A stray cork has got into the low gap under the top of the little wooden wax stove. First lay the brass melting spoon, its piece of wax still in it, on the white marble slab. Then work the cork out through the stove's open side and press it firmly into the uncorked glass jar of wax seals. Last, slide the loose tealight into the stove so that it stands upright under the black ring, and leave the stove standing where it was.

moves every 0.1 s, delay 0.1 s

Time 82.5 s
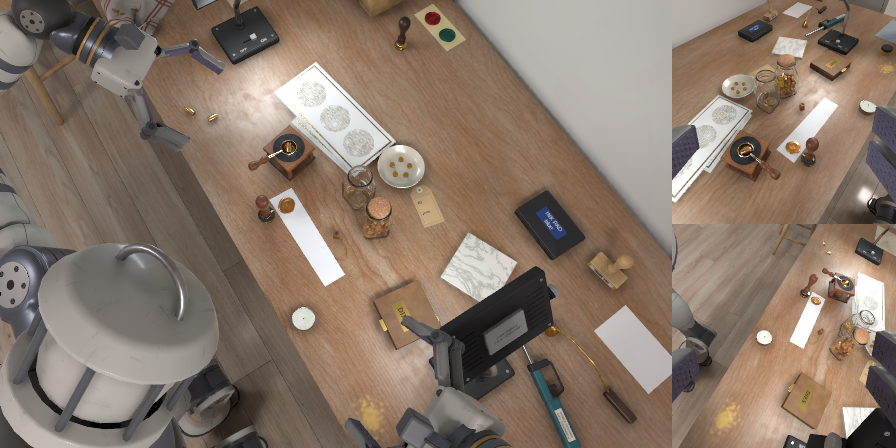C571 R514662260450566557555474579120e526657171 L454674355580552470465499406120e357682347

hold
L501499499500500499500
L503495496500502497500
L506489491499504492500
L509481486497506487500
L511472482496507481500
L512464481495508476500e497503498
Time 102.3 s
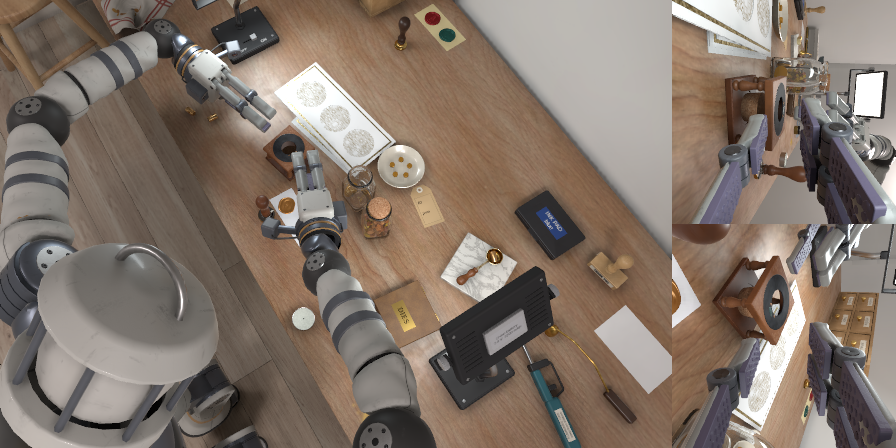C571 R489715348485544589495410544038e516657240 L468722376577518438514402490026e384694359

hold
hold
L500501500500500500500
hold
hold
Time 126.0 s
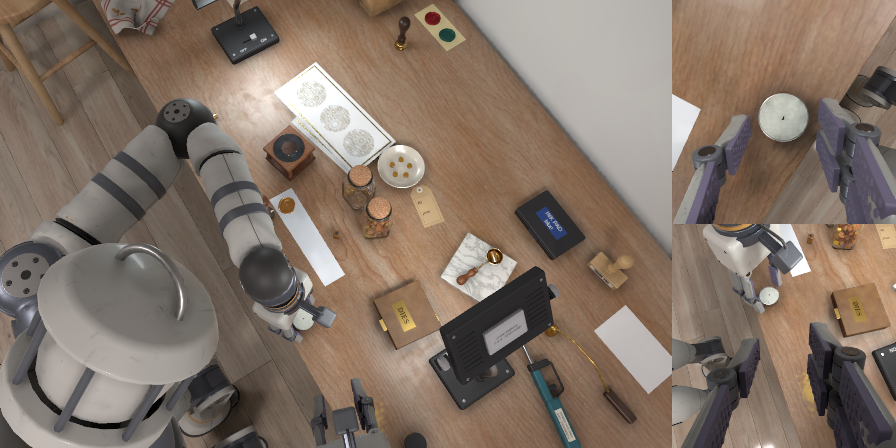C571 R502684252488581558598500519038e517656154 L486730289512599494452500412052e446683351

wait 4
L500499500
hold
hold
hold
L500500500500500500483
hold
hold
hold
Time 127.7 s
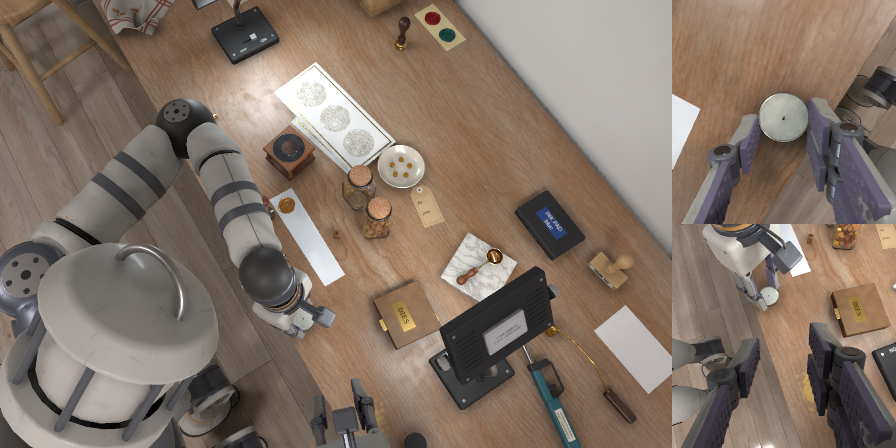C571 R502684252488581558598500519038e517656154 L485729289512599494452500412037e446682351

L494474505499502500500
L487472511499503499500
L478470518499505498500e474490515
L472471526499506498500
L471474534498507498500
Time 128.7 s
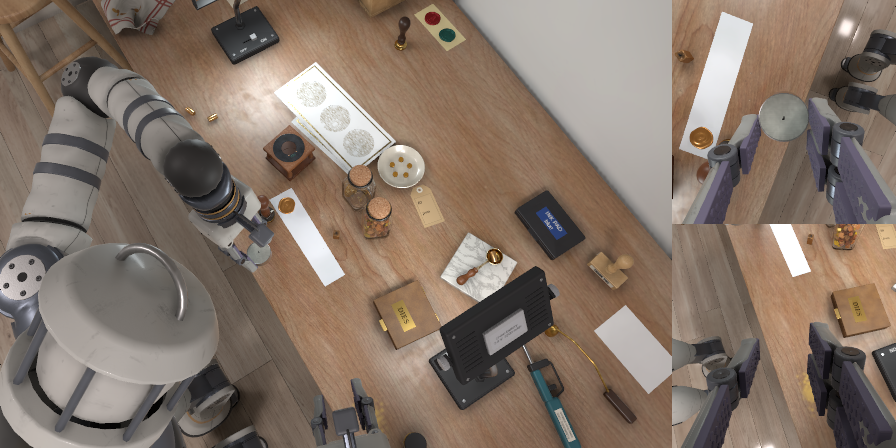C571 R502684252488581558598500519038e517656154 L468706314518597486437500422037e410675364

L489501553499507498500
L490502553499507497500
L490503554499507497500
L493506554500507497500
L496511554500507498500
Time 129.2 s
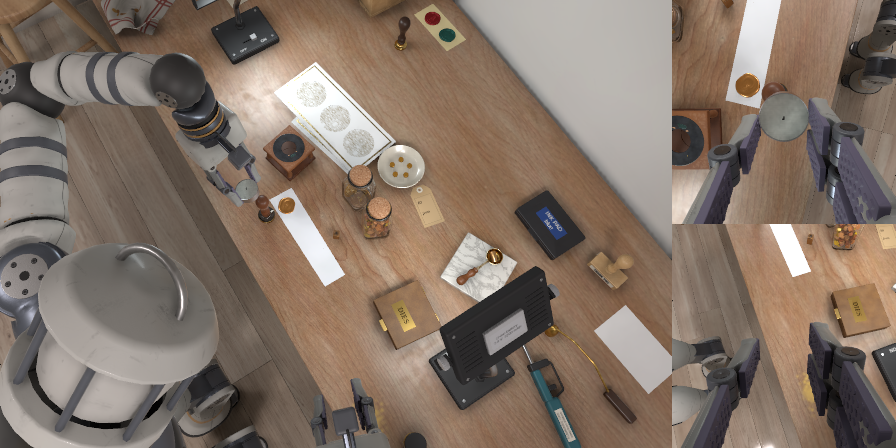C571 R502684252488581558598500519038e517656154 L463706342521596480427501431037e389677362

L501517551500507498500
L505523549500507497500
L509527545500507497500
L510527541500506498500
L509524534500505498500
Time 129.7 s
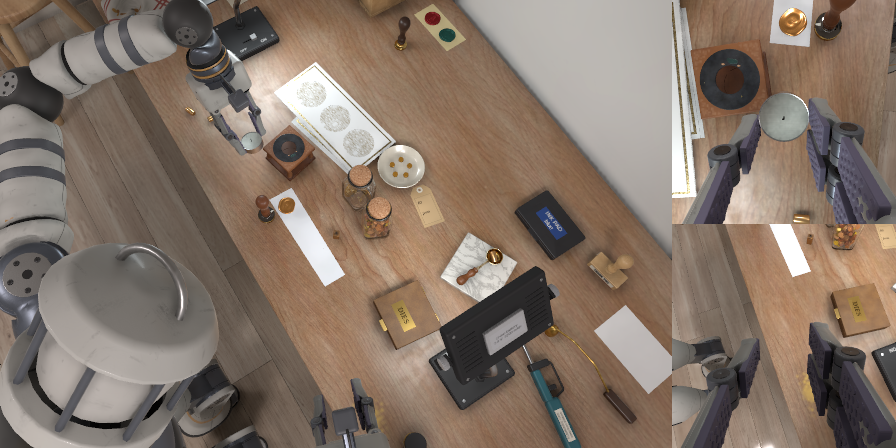C571 R502683252489581558598500519038e517656154 L464715367522594474419503442037e389679362

L506518525501504498500
L504512515501502499500
L502506507
hold
hold
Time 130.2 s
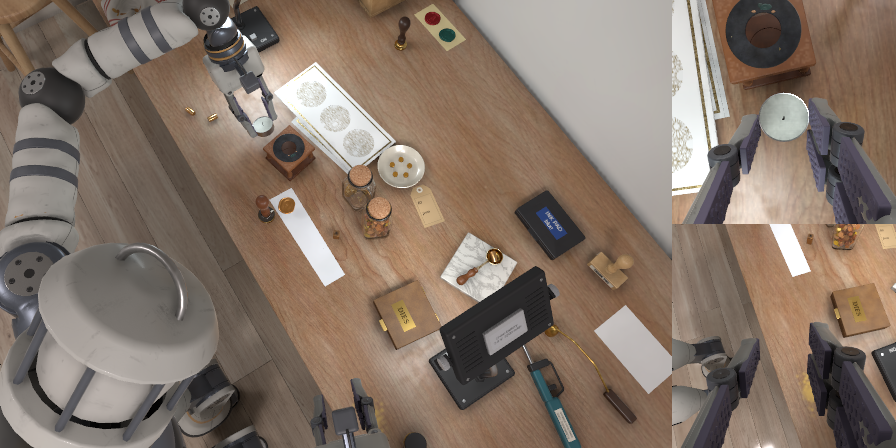C571 R502684252489581558598500519038e517656154 L467723379523593472416504447037e395681363

hold
L502507499
L504513497501500500500
L505514495
L505512494
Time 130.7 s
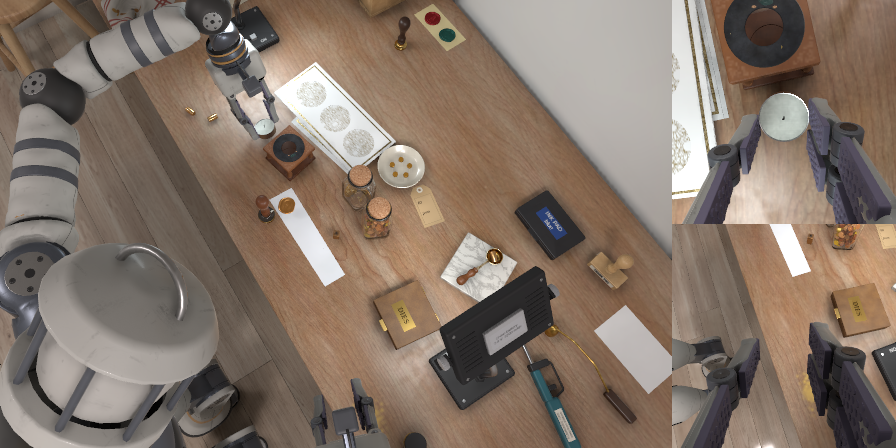C571 R502684252488581558598500519038e517656154 L468725378523593473416505447037e395682363

L506507494
L506503494
L505502495
L503503497
hold
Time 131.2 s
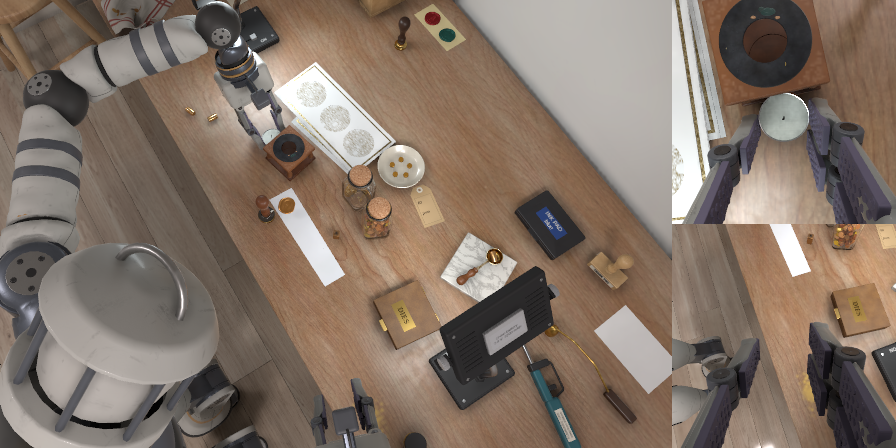C571 R502684252488581558598500519038e517656154 L470729375523594473416505446037e396683363

hold
L500501500500500500519
hold
hold
hold
hold
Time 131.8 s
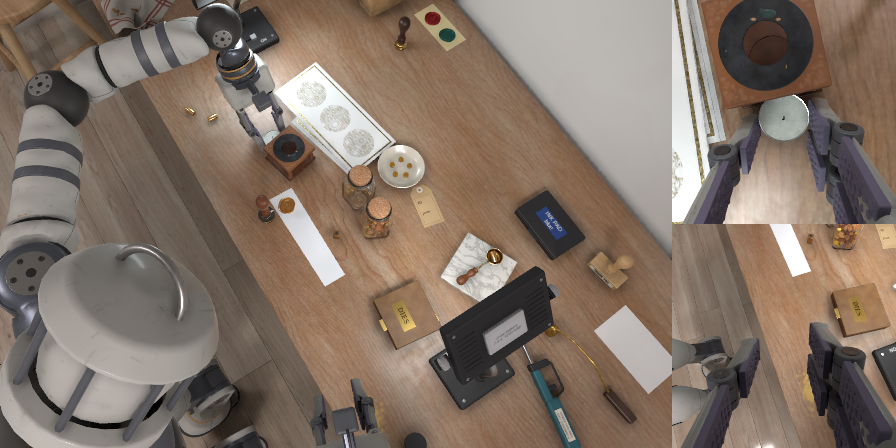C571 R502684252488581558598500519038e517656154 L471730375523594473416505446040e396683363

hold
L499498500
L497491503e500501500
L495484505499499500500
L496486504497494501500
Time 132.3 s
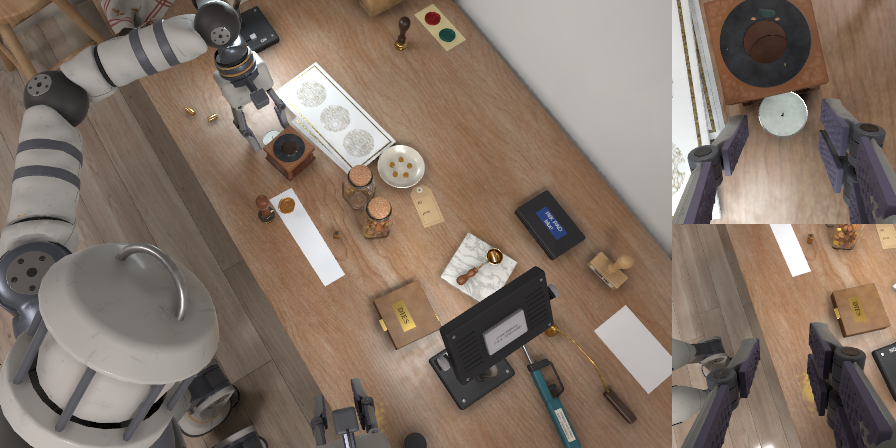C571 R502684252488581558598500519038e517656154 L470727376523594473416505446056e396683363

L498492502494487502500
L500496500491481503500
L500497500489477503500
L500497500488475503500
L499497500488475503500
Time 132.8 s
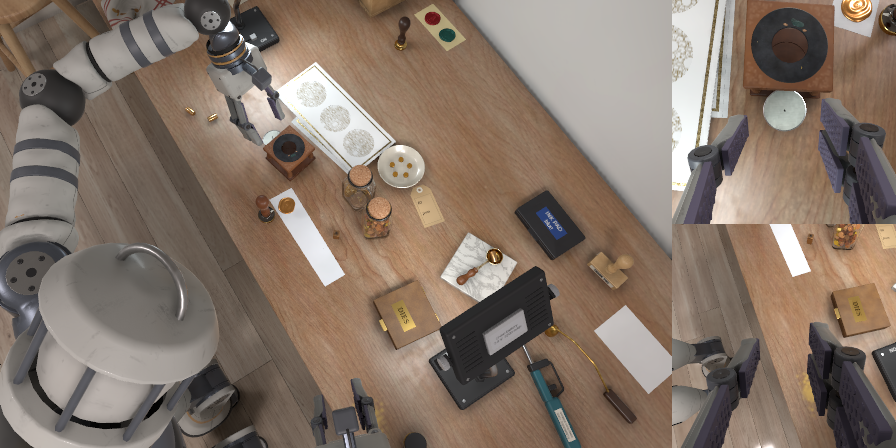C571 R502684252488581558598500519038e517656154 L469724376528590467436493424056e395682363

L500497500489475503500
L500497500489475503500
L500498500488475503500
L500498501488475503500
L500498501488476503500
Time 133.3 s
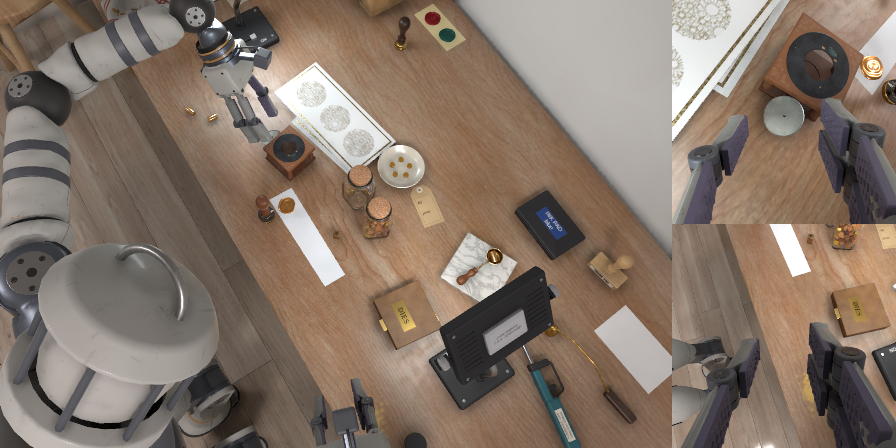C571 R502684252488581558598500519038e517656154 L469722376539585464477472407056e390682362

L500498500488476503500
L499499500487476504500
L499500501486476504500
L499500501485477504500
L498501501485478504500
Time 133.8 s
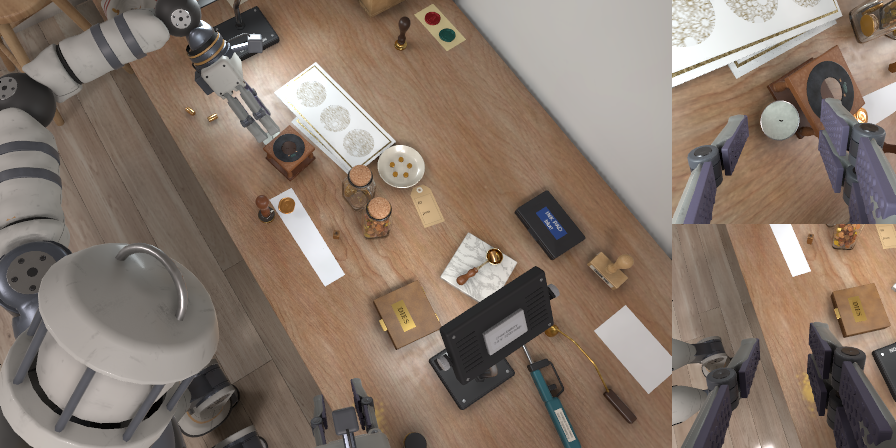C571 R502684252488581558598500519038e517656154 L469722377549579464519450415056e384681361

L498502502484478504500
L498502502484478504500
L499502502485478504500
L499503501485479504500
L499502500487482503500
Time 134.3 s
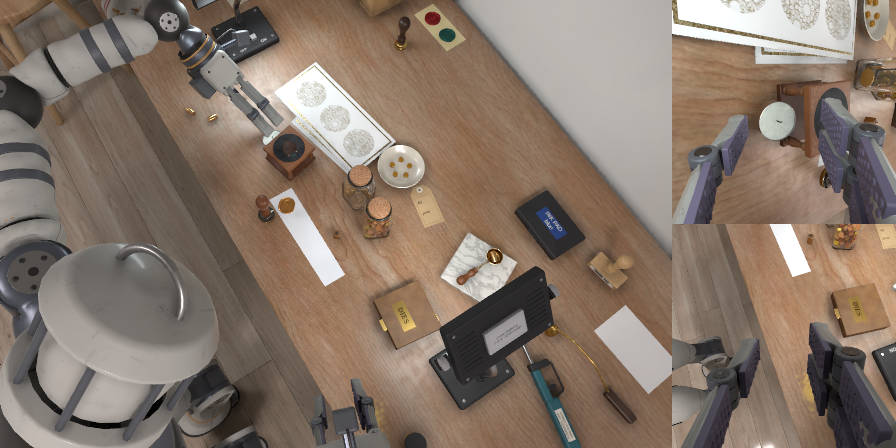C571 R502684252488581558598500519038e517656154 L468723377558573464552433447056e380681360

L500502500490486502500
L502507498494493501500
L503511496498500501500
L503508497
hold
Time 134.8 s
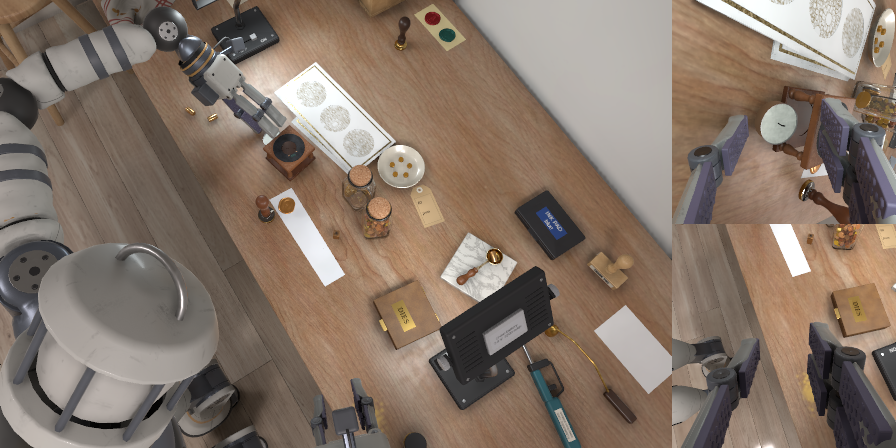C571 R502684252488581558598500519038e517656154 L469726376561571464561429464056e378681359

hold
L503500496500503499500
L506500493500506499500
L506500493500507500500
L506499494500506500500
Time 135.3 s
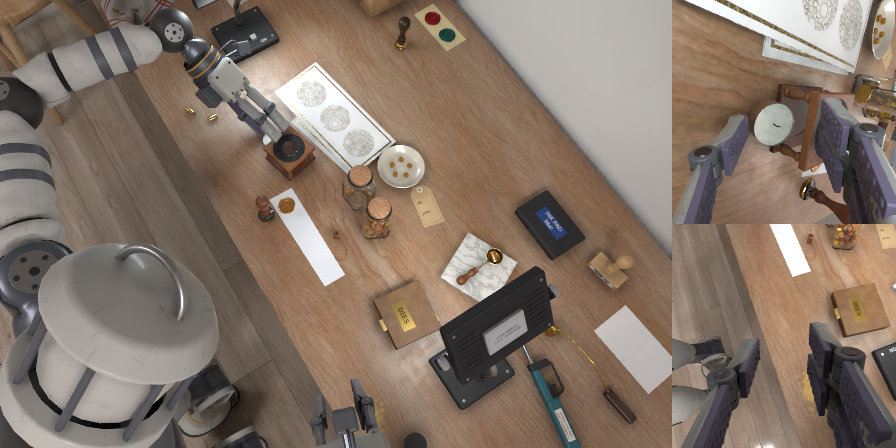C571 R502684252488581558598500519038e517656154 L471726375559570461559429461056e380681360

L505499494500506500500
L505498495500505500500
L505498495500504500500
L504498495500503500500
L504498496500503500500
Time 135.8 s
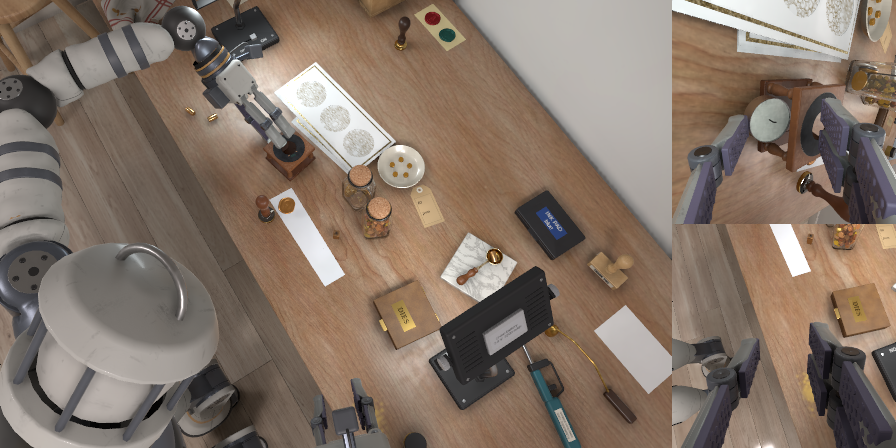C571 R502684252488581558598500519038e517656154 L473725372555570456555429456056e384682361

L504498495500503500500e505505501
L506498494500503500500
L507499493500503500500
L508499493500503500500
L507500492500502500500
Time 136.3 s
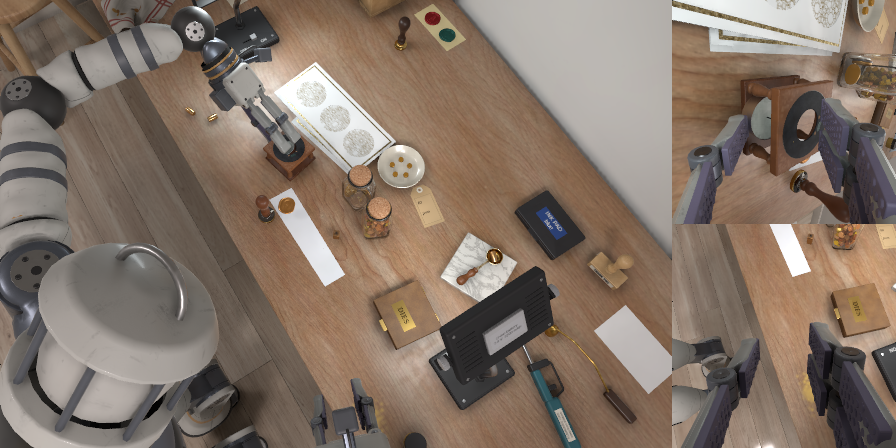C571 R502684252488581558598500519038e517656154 L476724369553571453553429453056e387684362

L506500493500501500500
L505500495
L504500496
L504500496
hold
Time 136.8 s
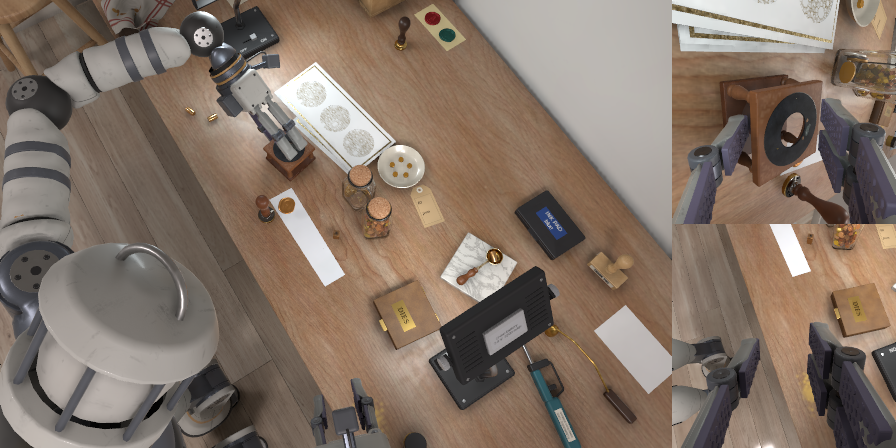C571 R502684252488581558598500519038e517656154 L479725366552571452552429452056e389684362

L500500500
L495498506
L489496511500498500500
L484492512500496500500
L481489509500495500500
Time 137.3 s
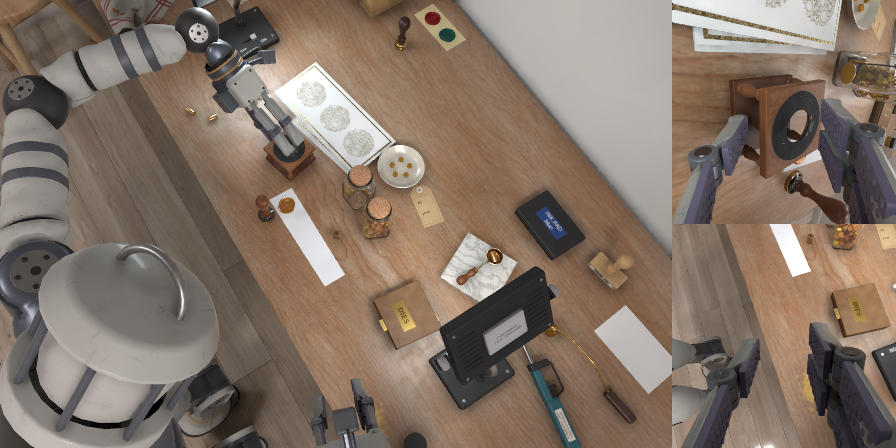C571 R502684252488581558598500519038e517656154 L476723368553571453553429453056e388684362

L476482506500493500500
L471476504500490500500
L468473503500490500500
L470474502500491500500
L477480502499493500500
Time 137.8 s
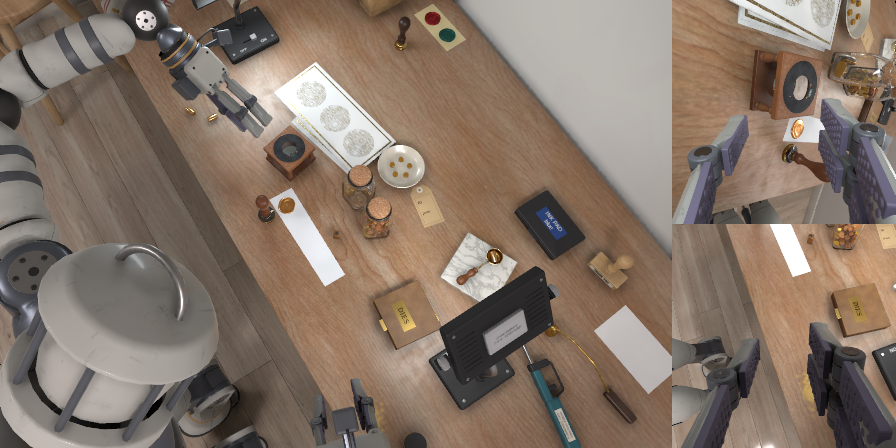C571 R502684252488581558598500519038e517656154 L462712371560571462559429461056e373678357

L485487501499495500500
L492493500
hold
hold
hold
hold
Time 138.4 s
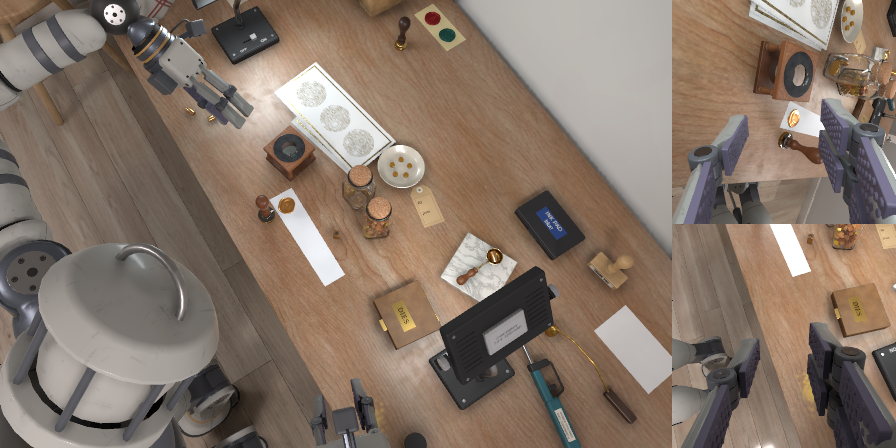C571 R502684252488581558598500519038e517656154 L457707371562570466561429465056e366676353

L500500500500499500500
hold
hold
hold
hold
hold
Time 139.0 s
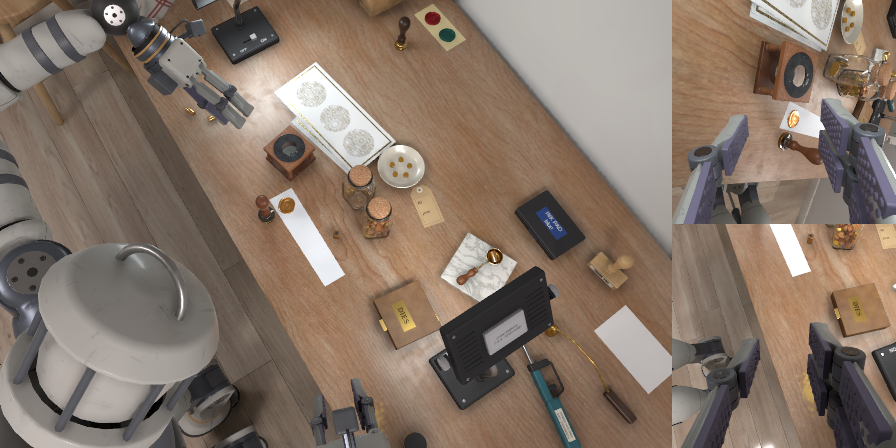C571 R502684252488581558598500519038e517656154 L457707371562570466562429466056e366676353

hold
hold
hold
hold
hold
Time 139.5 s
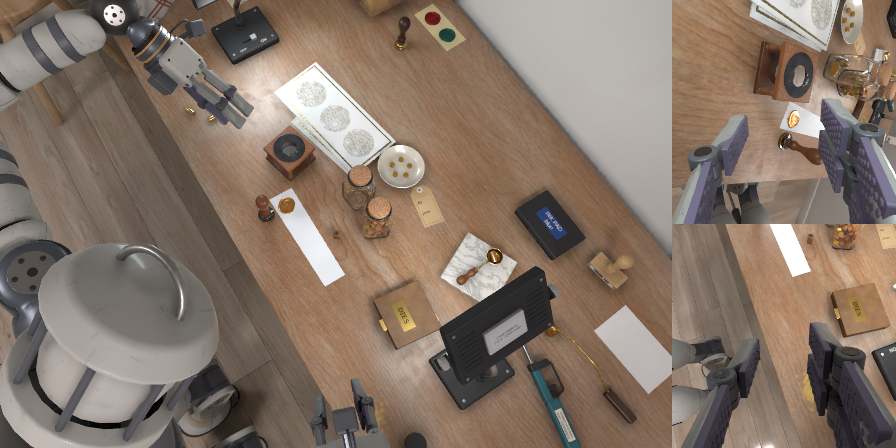C571 R502684252488581558598500519038e517656154 L457707371562570466562429466056e366676353

done
